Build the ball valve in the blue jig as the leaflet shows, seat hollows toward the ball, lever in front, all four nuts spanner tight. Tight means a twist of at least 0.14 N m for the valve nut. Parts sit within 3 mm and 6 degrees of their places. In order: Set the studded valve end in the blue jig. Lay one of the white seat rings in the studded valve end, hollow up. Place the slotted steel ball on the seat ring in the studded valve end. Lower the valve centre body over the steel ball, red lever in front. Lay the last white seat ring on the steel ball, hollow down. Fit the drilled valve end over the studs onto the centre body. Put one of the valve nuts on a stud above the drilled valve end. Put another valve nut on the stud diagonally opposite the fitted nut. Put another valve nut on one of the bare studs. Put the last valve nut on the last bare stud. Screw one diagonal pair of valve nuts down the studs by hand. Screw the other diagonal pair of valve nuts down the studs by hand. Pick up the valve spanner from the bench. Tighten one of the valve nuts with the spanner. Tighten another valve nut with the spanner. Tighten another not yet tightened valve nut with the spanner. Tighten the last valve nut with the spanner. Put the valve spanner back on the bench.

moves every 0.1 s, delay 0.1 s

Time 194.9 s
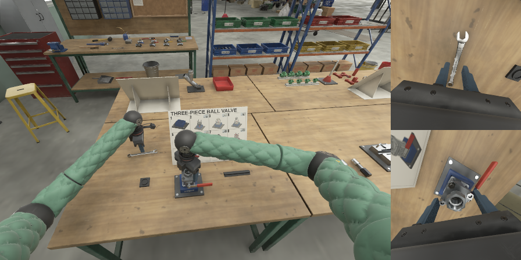C543 R492668359500600500580500440078e615625338 L424683410500600500523500403030e365648299 E500542

R502498499500482501497
R502499498500504501500
R501499498500519500497
R501499498500533500500
R500499498500546500500
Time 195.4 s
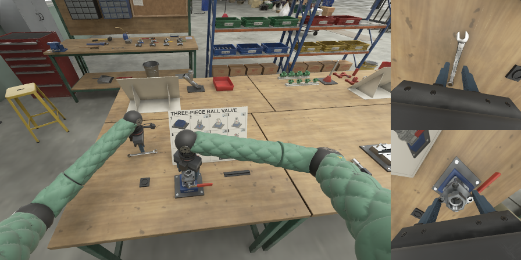C543 R492667359500600500585500447076e616622339 L424683410500600500523500403030e365648299 E500542

R501499499500547500500
R501499499500539500510
R501500499500523500507
hold
R501498500500488500500
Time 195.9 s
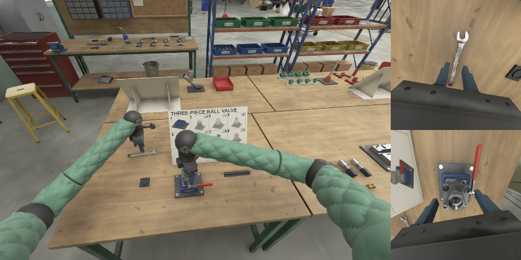C543 R492668359500600500537500407084e614632334 L424683410500600500523500403030e366648299 E500542

R501498499500464500500
R501498499500449500500
R501499499500445500497
R501499499500459500500
R501499499500482501497
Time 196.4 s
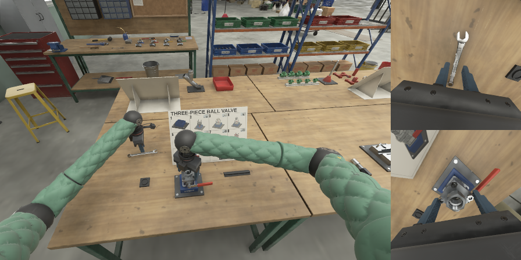C543 R492668359500600500590500456078e616622339 L424683410500600500523500403030e365648299 E500542

R501499498500504500500
R501498499500519500497
R501498499500533500500
R501499500500547500500e494526486
R502499499500548500500
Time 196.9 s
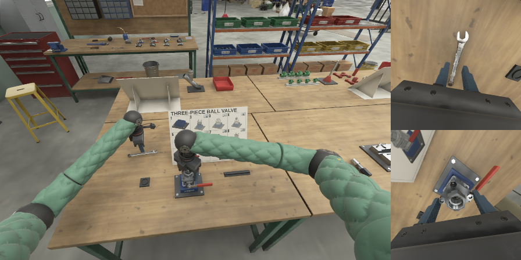C543 R492667359500600500575500434077e616624339 L425683410500600500523500403030e366648299 E500542

R500499499501539500510
R500499499501522500507
R501499498500509500500
hold
R501499499
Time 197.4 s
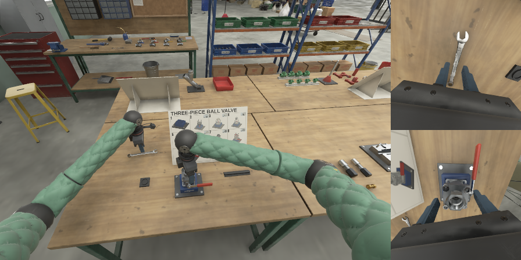C543 R492667359500600500536500407081e614632333 L424683410500600500523500403030e366648299 E500542

R501499499500485500500
R501499499500463500500
R501498499501449500500
R500498499500446501497
R501498499500460501500
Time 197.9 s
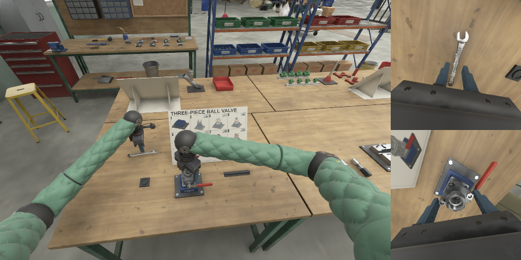C543 R492668359501600500580500440081e615626337 L424683410500600500523500403030e365648299 E500542

R501499499500482500497
R501499498500504500500
R501499499500519500497
R501499499500534500500
R501499499500546500500
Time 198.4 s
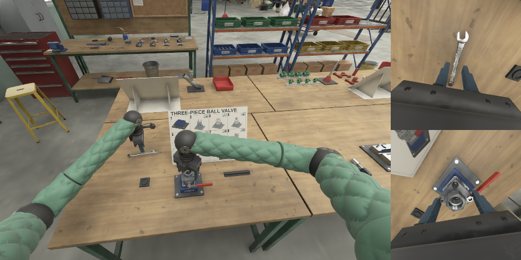C543 R492667359500600500585500447076e616622339 L424683410500600500523500403030e365648299 E500542

R501499499500547500500
R501499499500539500505
R501499499500524500500
R501499499500510500500
hold
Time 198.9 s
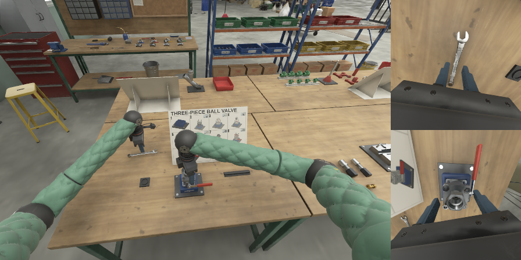C543 R492667359500600500537500407081e614632334 L425683410500600500523500403030e366648299 E500542

hold
R501499499500485500500
R501499499500463500500
R501498499500449501500
R501498499500445501500
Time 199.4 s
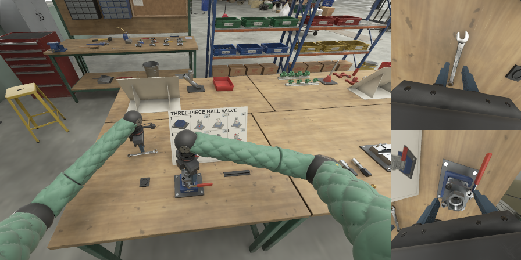C543 R492668359501600500566500425081e614628336 L424683410500600500523500403030e366648299 E500542

R501498499500459500500
R501499499500481500500
R501499498
hold
R501498499500501500497
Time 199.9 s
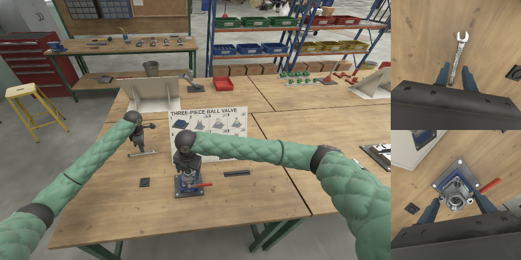C543 R492667359500600500594500465081e616620340 L424683410500600500523500403030e366648299 E500542

R501499499
R501499499500502500500
R501499499500509500497
R501499499500519500500
R500499498500532500497
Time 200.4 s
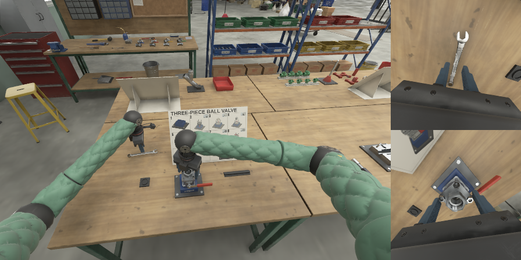C543 R492667359500600500590499456076e616621340 L424683410500600500523500403030e365648299 E500542

R501499498501546500500
R501499499501547500500
R501499499500537500510
R502499499500522500507
R501499499500509500500
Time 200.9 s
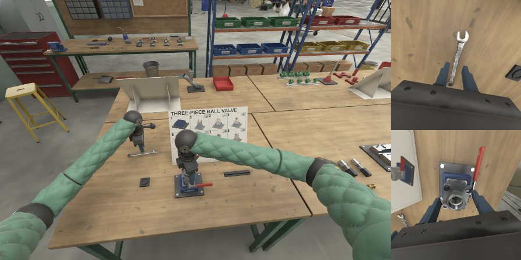C543 R492667359500600500540500408073e614631334 L425683410500600500523500403030e366648299 E500542

hold
R500499499
R500499499500485500500
R501499499500463500500
R501498499501449500500
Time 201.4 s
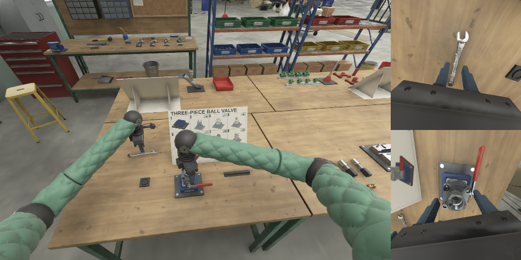C543 R492668359500600500551500414081e614631334 L424683410500600500523500403030e366648299 E500542

R501498499500445500497
R501498499500460500500
R501499499500484501500
R501499498500504501497
R501498499500519500500
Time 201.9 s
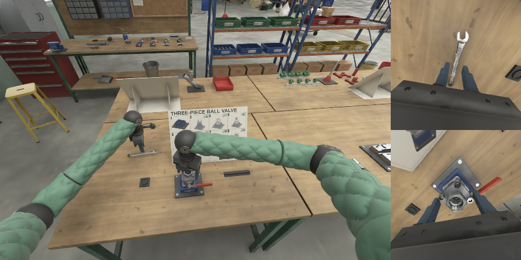C543 R492668359500600500593500462075e616620340 L425683410500600500523500403030e366648299 E500542

R501498499500534500497
R501498499500547500500
R501499499500546500500
R501499499500537500510
R501500499500523500507
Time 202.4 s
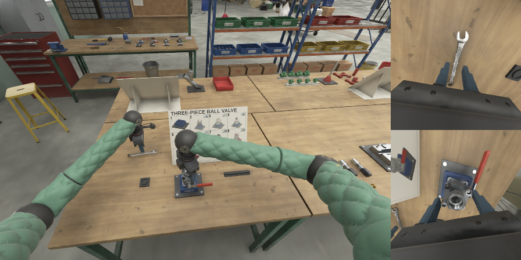C543 R492667359500600500549500413073e615629336 L424683410500600500523500403030e365648299 E500542

R501500499500510500500
hold
R501498499
R501498498500485500500
R501498499500463500500
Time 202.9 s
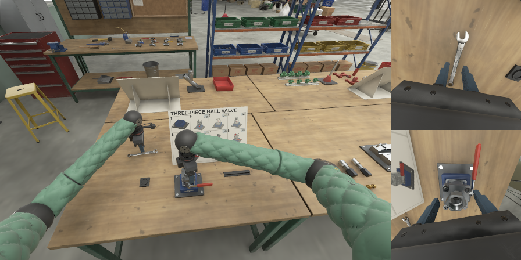C543 R492668359500600500538500407081e614632334 L424683410500600500523500403030e365648299 E500542

R501498499500448500500
R501499499500444500497
R501499499500460500500
hold
R501499498500504501497
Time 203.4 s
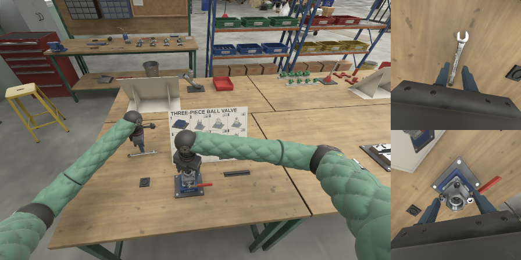C543 R492668359501600500593499463078e616620340 L424683410500600500523500403030e366648299 E500542

R501498499500519501500
R501498499500534500497
R501498499500546500500
R501499499500547500500
R501500498500537500510
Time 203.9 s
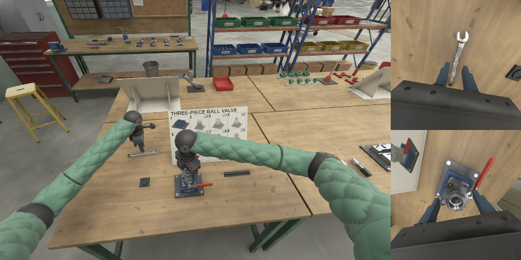C543 R492667359500600500560500420075e615626337 L425683410500600500523500403030e366648299 E500542

R500500498500522500507
R500499499500510500500
hold
hold
R501499499501485500500
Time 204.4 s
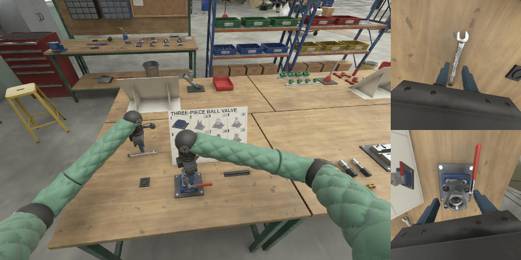C543 R492667359500600500536500407081e614631334 L424683410500600500523500403030e366648299 E500542

R501499499501463500500
R501498499500449500500
R501498499500444500497
R501499499500460500500
R501499499500484500500
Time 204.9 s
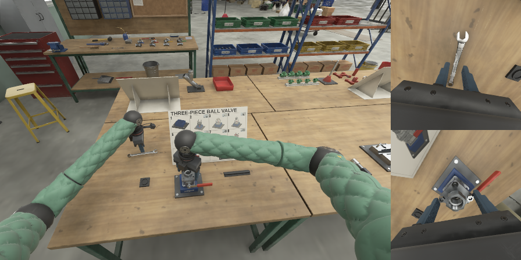C543 R492667359500600500590500456078e616621340 L424683410500600500523500403030e365648299 E500542

R501499498500504500497
R501498499500519501500
R501498499500534501497
R501498499500546500500
R501499499500547500500
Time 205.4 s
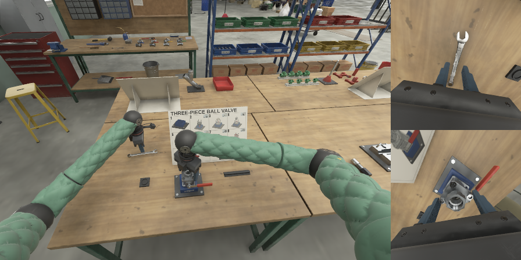C543 R492667359500600500574500433077e616623339 L424683410500600500523500403030e365648299 E500542

R500499498500537500510
R500499498500522500507
R501499499500509500500
hold
hold
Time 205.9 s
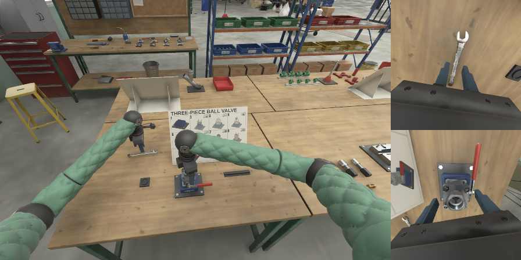C543 R492667359500600500536500407081e614631334 L424683410500600500523500403030e366648299 E500542

hold
hold
R501499499500486500500
R501499499500463500500
R501498499500449500500
R501498499501445500497
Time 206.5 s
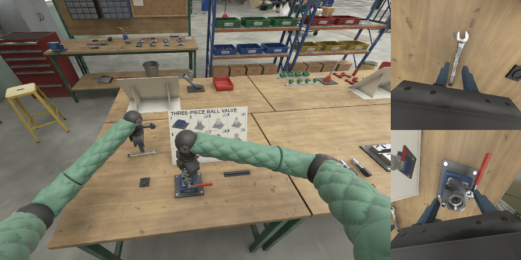C543 R492668359500600500566500425081e615627336 L424683410500600500523500403030e365648299 E500542

R501499499500459500500
R501499499500483500500
R501498498500504500497
R501498498500519501500
R501498499500533501497
